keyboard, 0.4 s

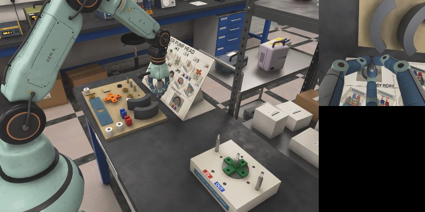R -16 565 899, 0 100 1, -8 -1 100, 6, tips 0 -11 146, 9 6 146, -10 5 146. Base. Camera 691, -2 58 82, 100 3 0

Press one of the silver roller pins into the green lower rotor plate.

> d53 r14 s80 q2
